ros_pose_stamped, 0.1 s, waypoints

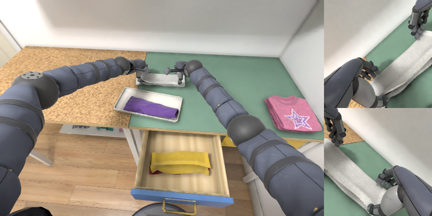R 775 -24 843, 22 8 -97, 95 21 23, 55, tips 15 12 124, 21 82 125, 4 82 125, -12 82 121, -28 84 109. L 771 165 843, 22 -8 -97, -95 20 -23, 55, tips 15 -12 125, 21 -82 125, 4 -82 125, -13 -82 122, -27 -84 109. Base. Head 5 52. Camera 125 6 1400, 61 5 -79, 9 -100 0
right_pose: {position: {x: 0.7752, y: -0.0236, z: 0.8426}, orientation: {x: 0.621, y: 0.775, z: 0.100, w: 0.061}}
right_gripper: {position: 0.0552}
right_thumb: {thumb_x: 0.0147, thumb_y: 0.0119, thumb_z: 0.1245}
right_index: {index_x: 0.0210, index_y: 0.0822, index_z: 0.1252}
right_middle: {middle_x: 0.0037, middle_y: 0.0819, middle_z: 0.1254}
right_ring: {ring_x: -0.0122, ring_y: 0.0822, ring_z: 0.1214}
right_little: {little_x: -0.0277, little_y: 0.0845, little_z: 0.1091}
left_pose: {position: {x: 0.7710, y: 0.1649, z: 0.8425}, orientation: {x: -0.625, y: 0.772, z: -0.101, w: 0.060}}
left_gripper: {position: 0.0548}
left_thumb: {thumb_x: 0.0150, thumb_y: -0.0121, thumb_z: 0.1246}
left_index: {index_x: 0.0212, index_y: -0.0818, index_z: 0.1254}
left_middle: {middle_x: 0.0040, middle_y: -0.0820, middle_z: 0.1250}
left_ring: {ring_x: -0.0128, ring_y: -0.0822, ring_z: 0.1216}
left_little: {little_x: -0.0274, little_y: -0.0842, little_z: 0.1094}
base: {forward: 0.0000, left: 0.0000, turn_left: 0.000}
head: {pan: 0.086, tilt: 0.906}

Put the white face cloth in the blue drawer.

right_pose: {position: {x: 0.7752, y: -0.0236, z: 0.8466}, orientation: {x: 0.623, y: 0.776, z: 0.088, w: 0.046}}
right_gripper: {position: 0.0561}
right_thumb: {thumb_x: 0.0147, thumb_y: 0.0122, thumb_z: 0.1244}
right_index: {index_x: 0.0211, index_y: 0.0822, index_z: 0.1252}
right_middle: {middle_x: 0.0037, middle_y: 0.0817, middle_z: 0.1256}
right_ring: {ring_x: -0.0121, ring_y: 0.0823, ring_z: 0.1214}
right_little: {little_x: -0.0279, little_y: 0.0841, little_z: 0.1093}
left_pose: {position: {x: 0.7710, y: 0.1649, z: 0.8465}, orientation: {x: -0.626, y: 0.773, z: -0.085, w: 0.047}}
left_gripper: {position: 0.0550}
left_thumb: {thumb_x: 0.0150, thumb_y: -0.0122, thumb_z: 0.1238}
left_index: {index_x: 0.0212, index_y: -0.0824, index_z: 0.1252}
left_middle: {middle_x: 0.0040, middle_y: -0.0821, middle_z: 0.1249}
left_ring: {ring_x: -0.0129, ring_y: -0.0824, ring_z: 0.1212}
left_little: {little_x: -0.0273, little_y: -0.0843, little_z: 0.1094}
base: {forward: 0.0007, left: 0.0000, turn_left: -0.001}
head: {pan: 0.075, tilt: 0.899}
